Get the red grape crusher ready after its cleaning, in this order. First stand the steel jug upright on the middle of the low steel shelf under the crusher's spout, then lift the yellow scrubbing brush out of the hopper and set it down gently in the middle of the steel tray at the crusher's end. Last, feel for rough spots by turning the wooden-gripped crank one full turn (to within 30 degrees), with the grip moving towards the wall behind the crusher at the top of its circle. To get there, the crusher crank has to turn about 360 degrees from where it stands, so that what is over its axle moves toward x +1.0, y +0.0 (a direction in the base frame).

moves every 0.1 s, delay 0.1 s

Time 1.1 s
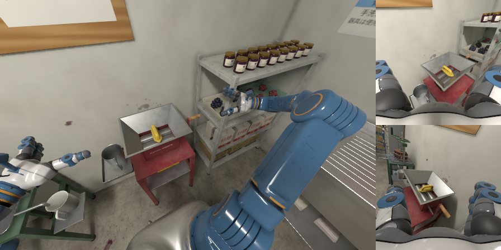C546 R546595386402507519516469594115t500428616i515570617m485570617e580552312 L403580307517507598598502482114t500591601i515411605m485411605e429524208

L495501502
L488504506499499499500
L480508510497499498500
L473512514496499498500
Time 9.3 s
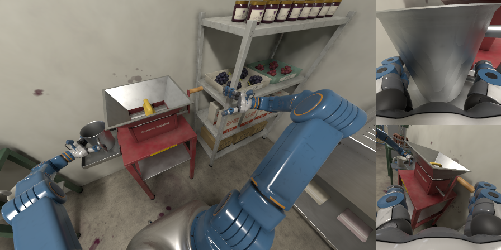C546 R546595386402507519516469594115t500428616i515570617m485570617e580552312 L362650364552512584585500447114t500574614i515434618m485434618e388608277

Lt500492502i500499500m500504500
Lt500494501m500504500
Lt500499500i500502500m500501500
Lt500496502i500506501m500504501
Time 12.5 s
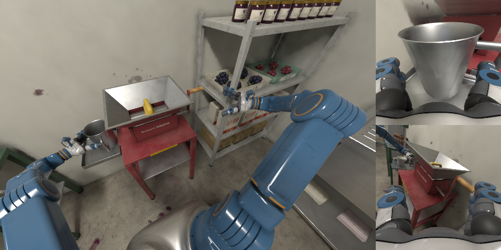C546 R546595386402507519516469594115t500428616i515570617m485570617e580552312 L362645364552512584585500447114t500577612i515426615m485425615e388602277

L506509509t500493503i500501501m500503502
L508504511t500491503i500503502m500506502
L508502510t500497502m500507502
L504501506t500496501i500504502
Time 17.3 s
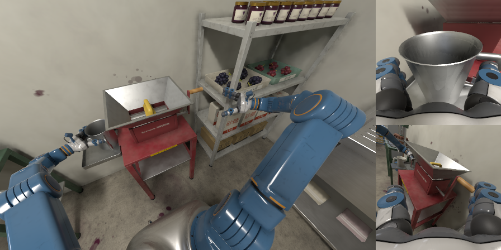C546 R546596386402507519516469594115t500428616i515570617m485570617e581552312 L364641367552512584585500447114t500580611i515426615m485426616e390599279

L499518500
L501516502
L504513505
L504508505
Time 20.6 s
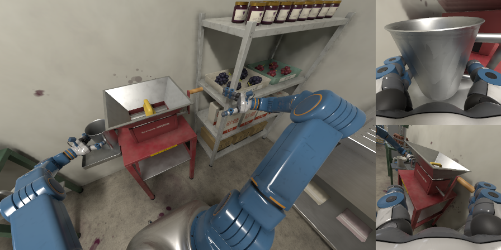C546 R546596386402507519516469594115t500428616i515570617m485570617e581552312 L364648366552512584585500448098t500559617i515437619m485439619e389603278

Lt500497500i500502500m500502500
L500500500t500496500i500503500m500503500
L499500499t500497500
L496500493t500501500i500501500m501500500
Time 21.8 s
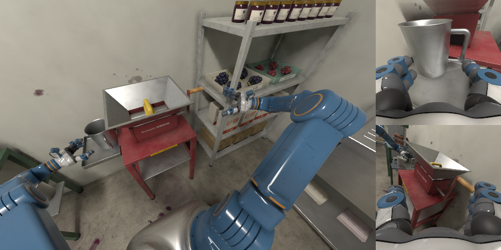C546 R546595386402507519516469594115t500428616i515570617m485570617e581552312 L359645348560511579580500440079t500551616i515448618m485449618e384599271

L522495489502508499500t500489500i500512500m500512500
L522499492501506499500t500488500i500512500m500512500
R500500500 L521499496500504500500t500488500i500512500m500512500
L519500499t500487500i500512500m500512500
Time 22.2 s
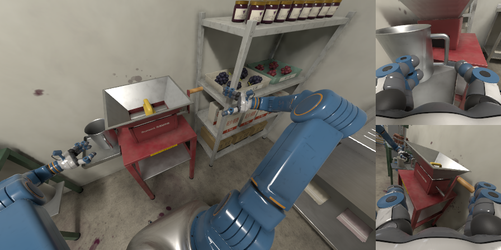C546 R546595386402507519516469594115t500428616i515570617m485570617e580552312 L368644343568509573573500432053t500538616i515461618m485462618e385595272

L517500500t500489500i500513500m500513500
L510500500t500494500i500511500m500506500
L504500500t500495499i500506499m500506499
Li500502499m500503499
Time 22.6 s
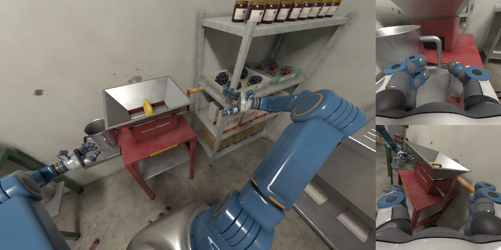C546 R546595386402507519516469594115t500428616i515570617m485570617e580552312 L374644344568509572573500431030t500527616i515474618m485473618e387589274

Lt500493497i500504498m500506498
Lt500499500i500501500m500501500
Lt500496499i500504499m500503499
Lt500496499i500504499m500503499
Lt500503502i500497502m500497502
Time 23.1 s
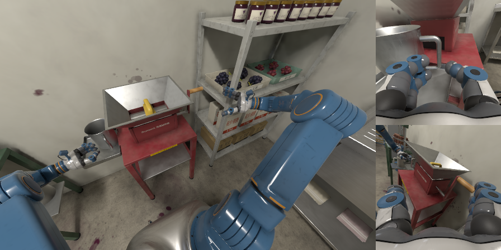C546 R546595386402507519516469594115t500428616i515570617m485570617e580552312 L374644344569509572573500431023t500522615i515477617m485477617e387589274

Lt500522507i500482505m500483505
Lt500537506i500464505m500467505
Lt500541501i500458500m500458500
Lt500531496i500467496m500470498
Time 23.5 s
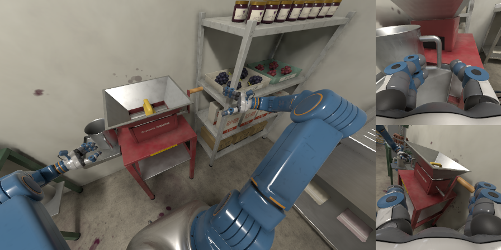C546 R546595386402507519516469594115t500428616i515570617m485570617e580552312 L374644344569509572573500431050t500537621i515464622m485465621e387589274

Lt500519495i500480495m500481496
Lt500512495i500490496m500488496
hold
Lt500502498i500500499m500499498
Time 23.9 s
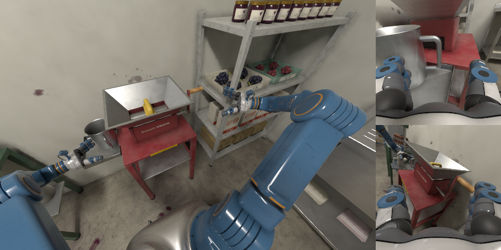C546 R546595386402507519516469594115t500428616i515570617m485570617e580552312 L374644344569509572573500431112t500568617i515432618m485434619e387589274

Lt500493499i500507499m500507499
Lt500488500i500512500m500511500
Lt500489500i500511500m500510500
Lt500489499i500511499m500510499
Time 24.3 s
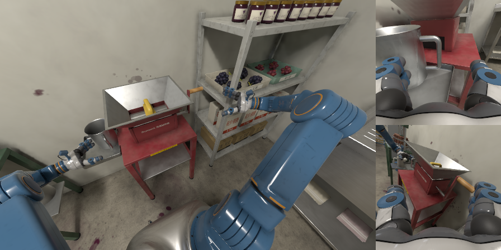C546 R546595386402507519516469594115t500428616i515570617m485570617e580552312 L374644344569509572573500431104t500565616i515437618m485438618e387589274

Lt500489499i500511499m500510499
Lt500489500i500511500m500511500
Lt500488500i500512500m500512500
Lt500488500i500513500m500512500
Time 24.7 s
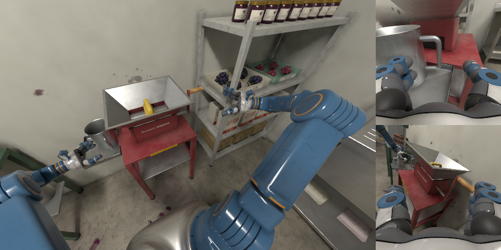C546 R546595386402507519516469594115t500428616i515570617m485570617e580552312 L374644344569509572573500431079t500552616i515450617m485449617e387589274

Lt500488500i500512500m500512500
Lt500488500i500512500m500512500
Lt500488500i500512500m500512500
Lt500488500i500512500m500512500
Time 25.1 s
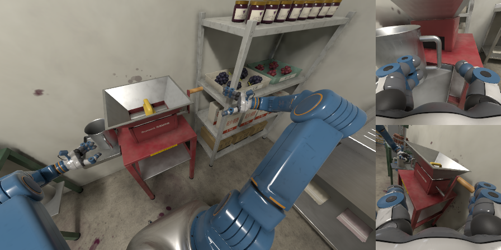C546 R546595386402507519516469594115t500428616i515570617m485570617e580552312 L374644344569509572573500431053t500539616i515463617m485462618e387589274

Lt500488500i500512500m500513500
Lt500494498i500505498m500505498
Lt500498500i500502500m500502500
Lt500498499i500501499m500502499
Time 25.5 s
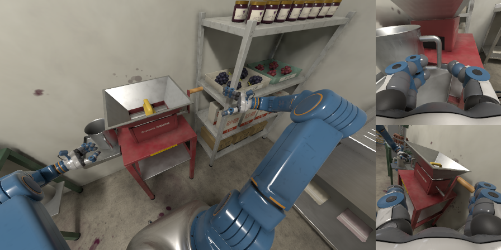C546 R546595386402507519516469594115t500428616i515570617m485570617e580552312 L374644344569509572573500431029t500526616i515475617m485474618e387589274

Lt500490496i500508497m500509497
Lt500499500i500501500m500502500
Lt500498500i500501500m500502500
Lt500492496i500506497m500507497
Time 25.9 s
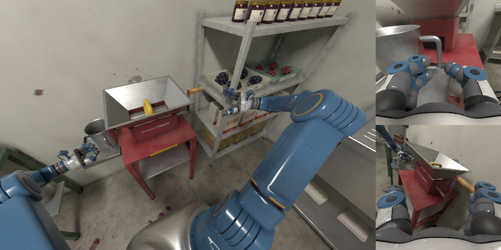C546 R546595386402507519516469594115t500428616i515570617m485570617e580552312 L374644344569509572573500431019t500521614i515478616m485479616e387589274

Lt500501501i500499501m500499501
Lt500496498i500504499m500504498
Lt500505503i500497502m500497502
Lt500500501i500500501m500501500
Lt500495498i500503499m500504499
Lt500503501i500499501m500498501
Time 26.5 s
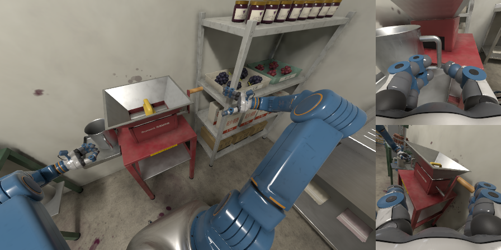C546 R546595386402507519516469594115t500428616i515570617m485570617e580552312 L374644344569509572573500431018t500520615i515479616m485480616e387589274

hold
hold
L505500503500498500500t500505501i500496501m500495501
L510501508499495500500
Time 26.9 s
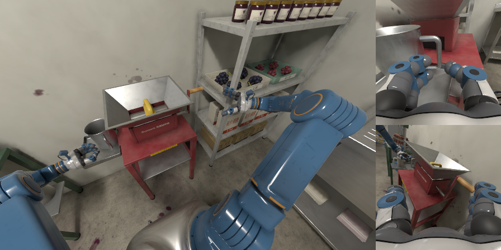C546 R546595386402507519516469594115t500428616i515570617m485570617e580552312 L374644344569509572573500431020t500522615i515479617m485479617e387589274

L514500511499493501500
L516501512499493502500m500499500
L515501512499494501500
L514501512499496501500
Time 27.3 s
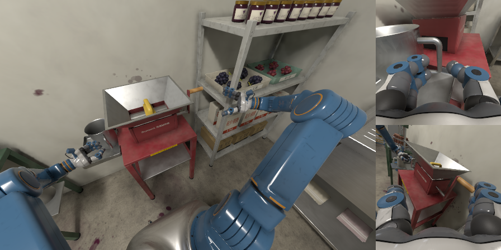C546 R546595386402507519516469594115t500428616i515570617m485570617e580552312 L378644347563510577578500437026t500525616i515476618m485476617e390583275

L511501512499497501500
L509501511
L508501510
L507501509e506502508
